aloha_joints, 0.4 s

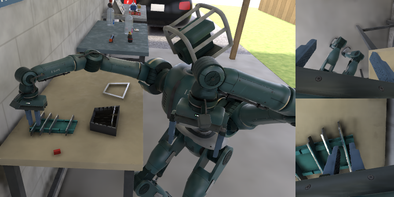R joints 108 30 -117 44 -67 90 -40, 613 -333 40, -1 -1 -100, 77 -64 0, 20. L joints 153 50 -123 92 -52 107 -116, 396 300 241, 0 0 -100, 47 -88 0, 110. Torso joints 250. Base. Camera 845 588 656, -60 -64 -48, -75 65 7
[2.662, 0.868, -2.149, 1.604, -0.914, 1.870, -2.018, 1.00, 1.890, 0.525, -2.040, 0.776, -1.167, 1.569, -0.691, 0.18, 0.250, 0.000, 0.000, 0.000]

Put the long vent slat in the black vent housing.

[2.662, 0.868, -2.149, 1.604, -0.914, 1.870, -2.018, 1.00, 1.877, 0.528, -2.040, 0.788, -1.170, 1.553, -0.683, 0.18, 0.250, 0.000, 0.000, 0.000]
